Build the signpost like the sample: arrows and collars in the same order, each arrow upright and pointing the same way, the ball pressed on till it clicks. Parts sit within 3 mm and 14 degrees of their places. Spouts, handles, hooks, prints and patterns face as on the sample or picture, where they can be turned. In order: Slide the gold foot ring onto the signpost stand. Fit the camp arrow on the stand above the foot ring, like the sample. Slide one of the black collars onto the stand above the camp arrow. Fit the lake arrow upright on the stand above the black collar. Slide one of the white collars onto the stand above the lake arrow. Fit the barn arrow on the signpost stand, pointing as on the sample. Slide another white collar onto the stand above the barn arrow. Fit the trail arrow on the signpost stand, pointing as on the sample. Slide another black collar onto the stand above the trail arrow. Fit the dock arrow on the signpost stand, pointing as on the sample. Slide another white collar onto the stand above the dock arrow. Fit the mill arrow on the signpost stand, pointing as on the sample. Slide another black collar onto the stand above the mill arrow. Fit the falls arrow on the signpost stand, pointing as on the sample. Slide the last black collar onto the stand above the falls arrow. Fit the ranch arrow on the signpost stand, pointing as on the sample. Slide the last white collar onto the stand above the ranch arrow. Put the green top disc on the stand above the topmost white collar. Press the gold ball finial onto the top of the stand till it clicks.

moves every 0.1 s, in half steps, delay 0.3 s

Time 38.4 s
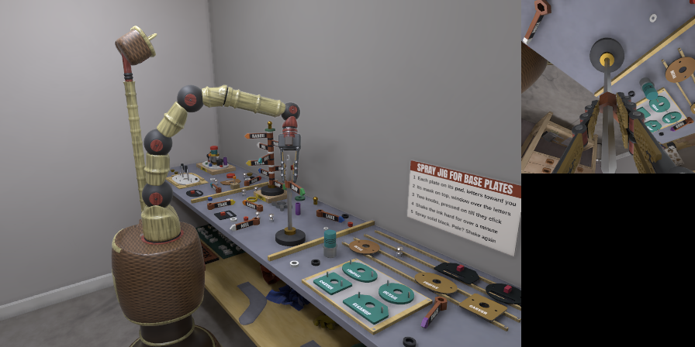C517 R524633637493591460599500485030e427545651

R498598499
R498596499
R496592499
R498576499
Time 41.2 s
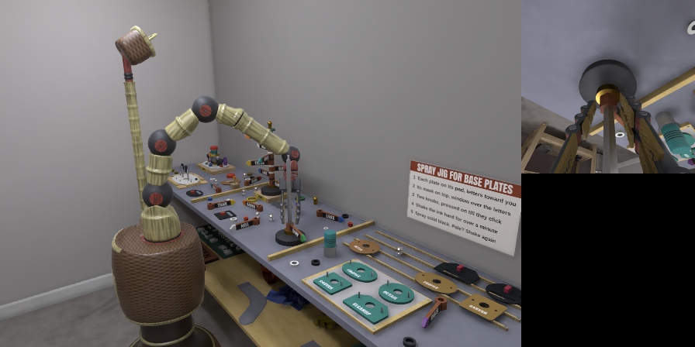C517 R524673640494592460599500485044e439555654

R439470506500470500504
R427488473500466500500
R426498454499462502500
R436498438499462502500
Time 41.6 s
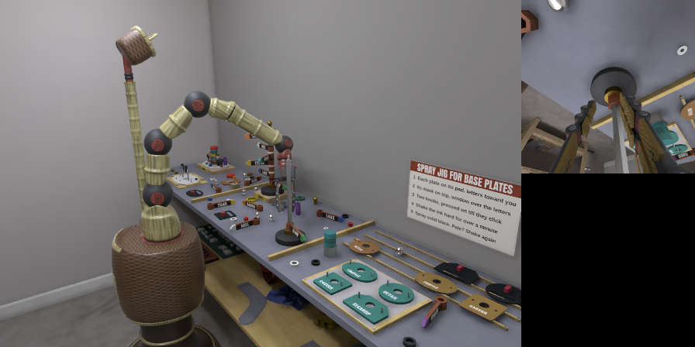C517 R516663647501591459600499500044e427548655

R450494426501462503500
R475482413502462501500
R500476406500462500500
R524476409498462499500
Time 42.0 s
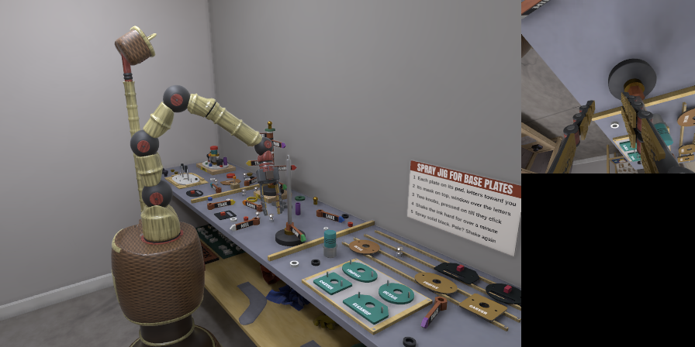C517 R503663635512591461596499528048e408543649

R538484420497460501500
R548488427498460499500
R553490433498462499500
R554492435498462499500
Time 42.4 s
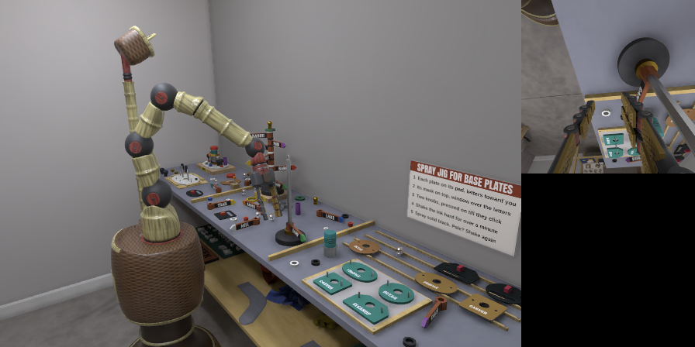C517 R505660619522591465586499551048e402541645

R555494438498460499500
R555496438499460497500
R556496440499462497500
R556502440499462497500
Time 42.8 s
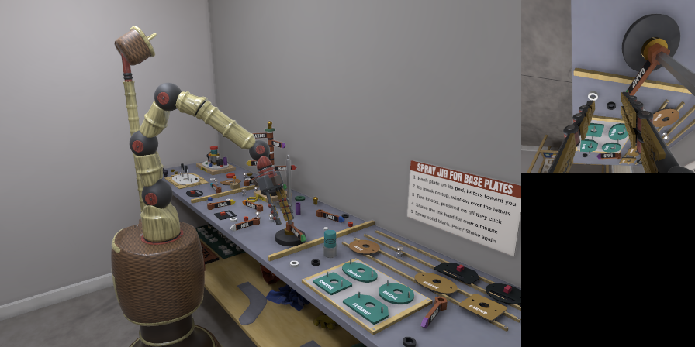C517 R518658603531591474565500576048e409541639

R558514441499460497500
R558538443499462497500
R555556450498468499500
R542568467498480499500
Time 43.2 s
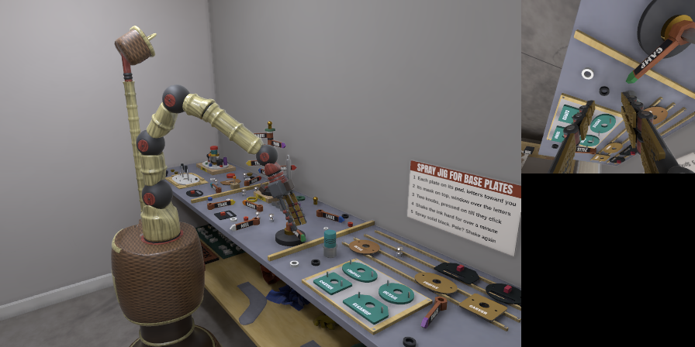C517 R529659591537591482544499590048e416542634

R528562484499488497500
R514544496
R504526499
R499512502
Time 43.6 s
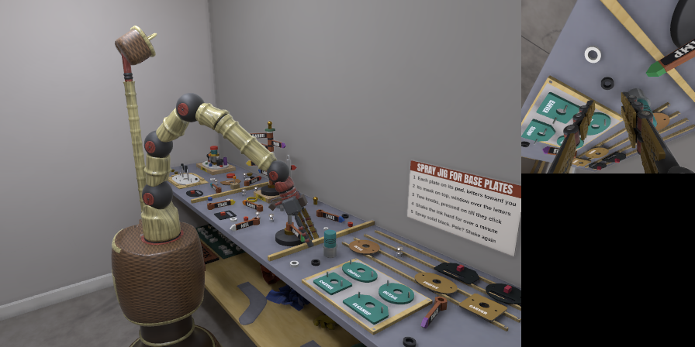C517 R540673581541591490525500597048e432552623

hold
hold
hold
hold
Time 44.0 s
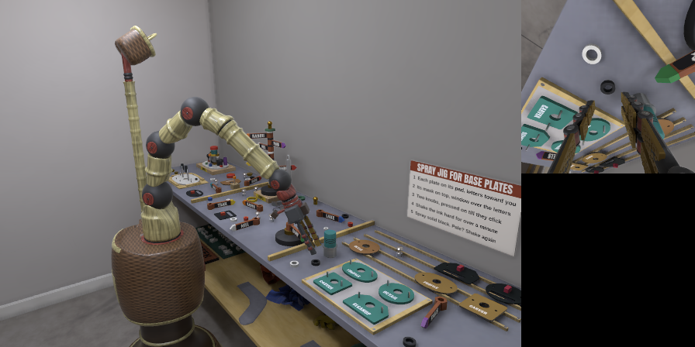C517 R541677581541591490524500597048e435553622

hold
hold
R497494503
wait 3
R500508500
R503518499
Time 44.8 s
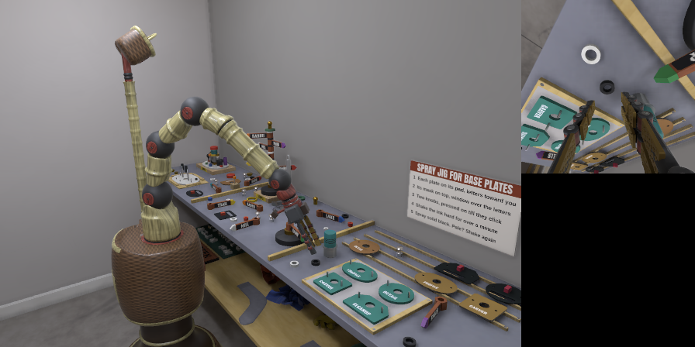C517 R541677582541590490524500597048e434553622

R504534499
R506540500
R504538501
R504528501
R502516501
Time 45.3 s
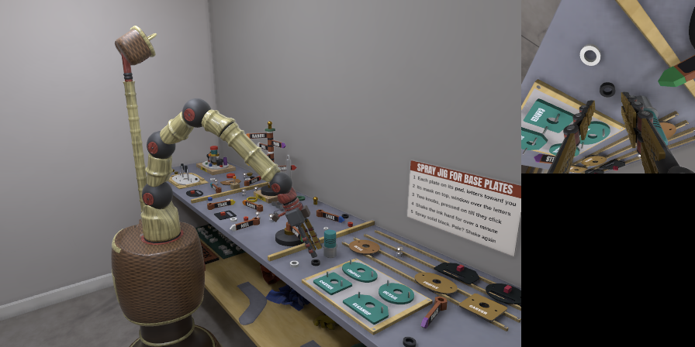C517 R542683581541591490524500597048e438557621

R500510500
R498504499
hold
hold
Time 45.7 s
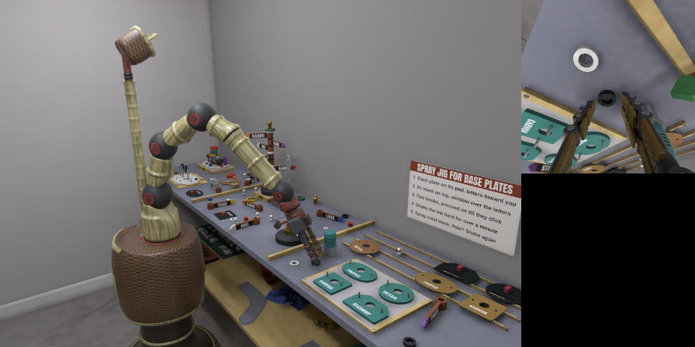C517 R544689581541591490524500597048e441559620

R497500501500500500478
hold
hold
hold
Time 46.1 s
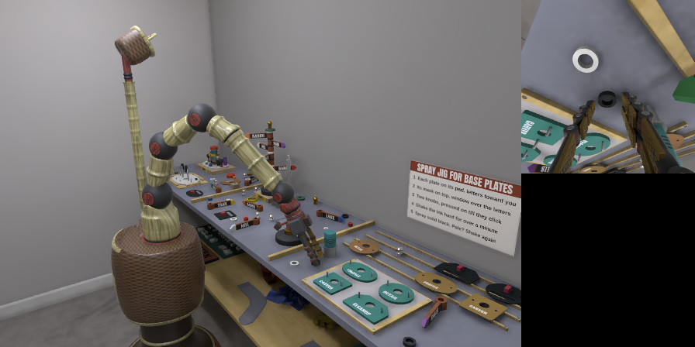C517 R544689581541590490524500597048e441559619

hold
hold
hold
hold
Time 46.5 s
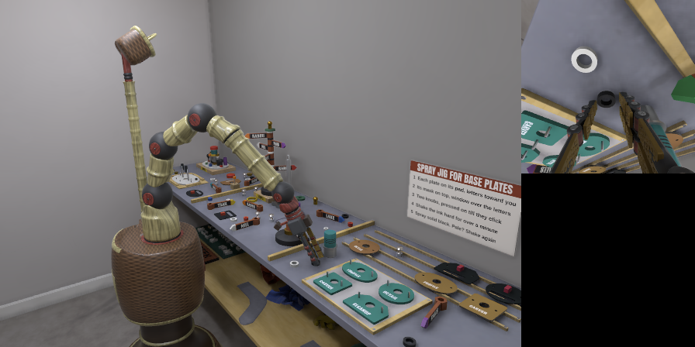C517 R544689581542591491524499597032e441559619

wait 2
R494486500
R489466501
R486432504
R481408509
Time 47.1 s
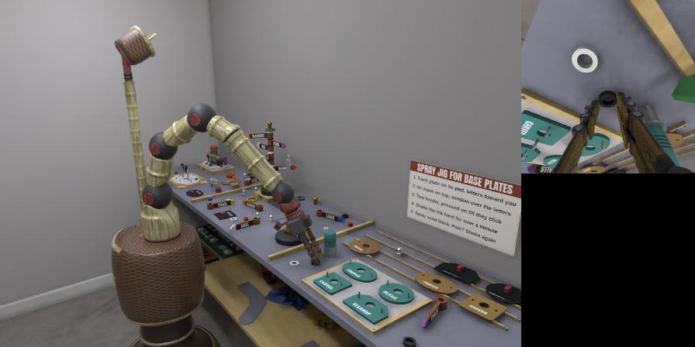C517 R544689581541591490524499597031e441559619

R477394514
R478394518
R482394524
R484396531
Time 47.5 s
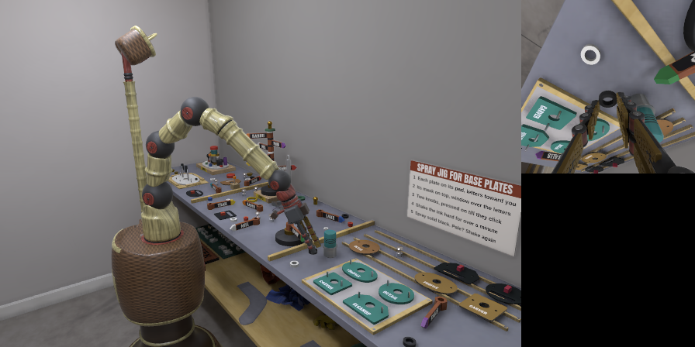C517 R540672582542590490524500597031e431551624

R486396539
R488398546
R490400551
R492404554
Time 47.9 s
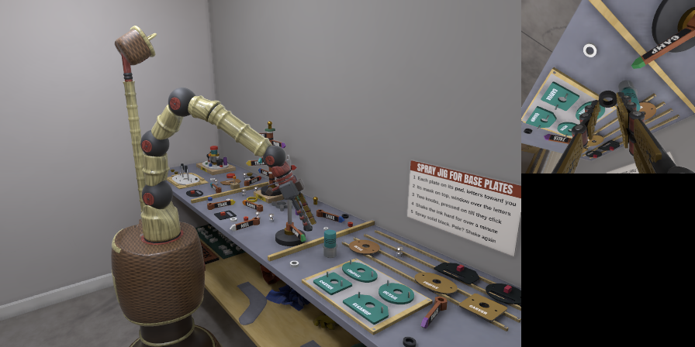C517 R537654587542590490524500597031e423545628

R490404553
R488402551
R489400549
R487400548
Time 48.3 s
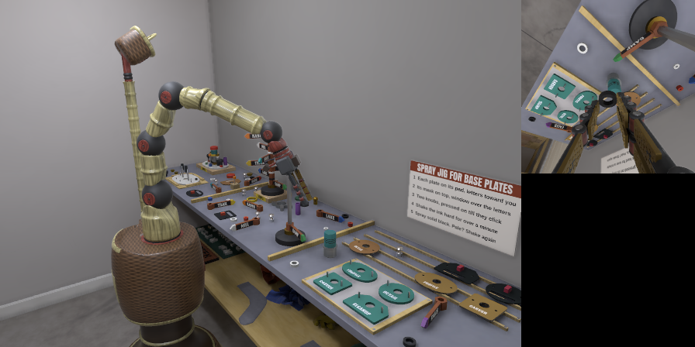C517 R535631599542590490524500597031e410538636

R487400548
R485400548
R484400550
R481408555
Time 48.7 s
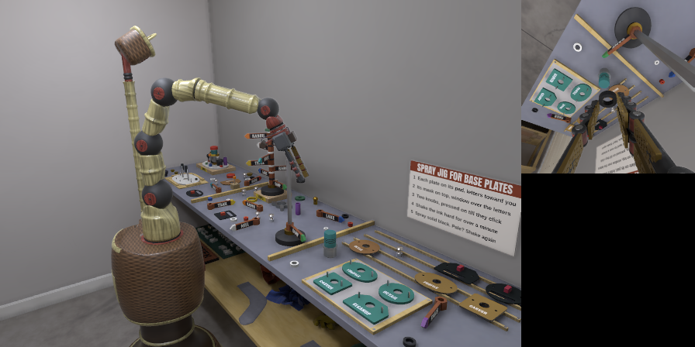C517 R533613608542590490524500597031e404536639

R475424566
R470444576
R468466574
R473482561
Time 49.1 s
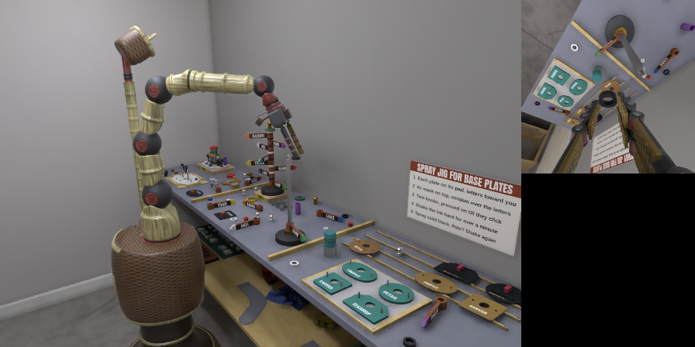C517 R528592621542590490524500597031e396533643

R482500536
R493508517
R497508503
R498502499
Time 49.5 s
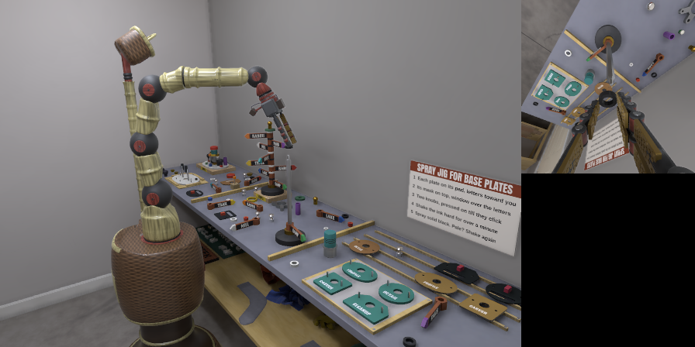C517 R523588634542590490524500597031e391533644

hold
hold
hold
hold
hold
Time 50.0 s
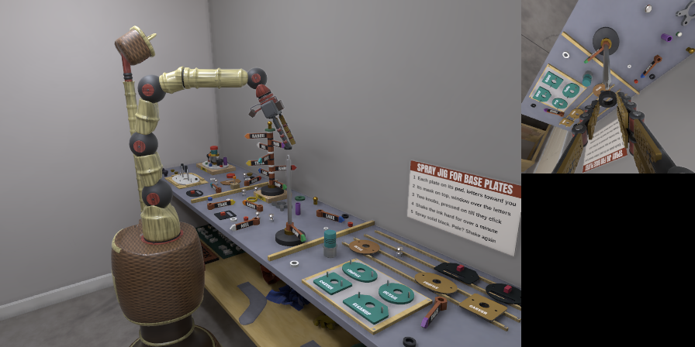C517 R523590635541591490524499597031e390533644

R497498497
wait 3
R498512499
R498526499
R498532499
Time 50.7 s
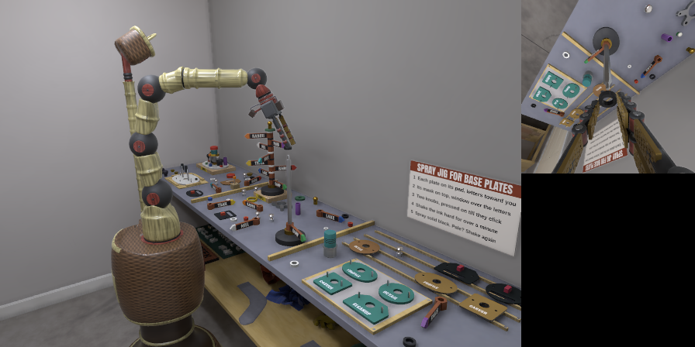C517 R523590634541591490524499597031e390533644

R498530499
R498530499
R498530499
R496532499
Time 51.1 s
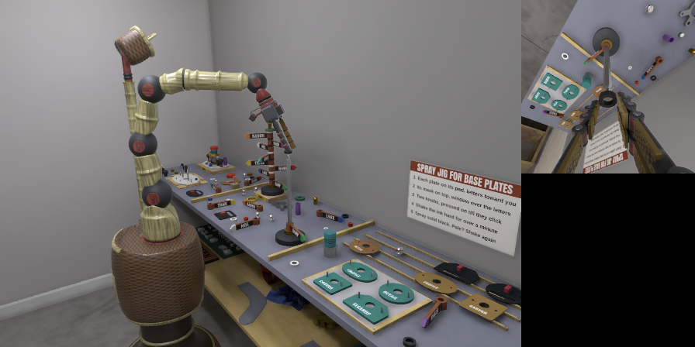C517 R523595634541591490524500597031e390533644

R496534499
R496550499
R498570499
R499586497
